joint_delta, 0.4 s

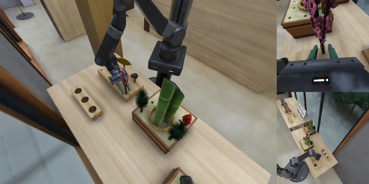R joints 44 55 89 61 66 40, 469 -186 94, 46 66 -59, 82 -57 0, 36. Torso joints 452. Camera 880 38 736, -55 -19 -82, -33 95 0

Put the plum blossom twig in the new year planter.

R500500500500500501464
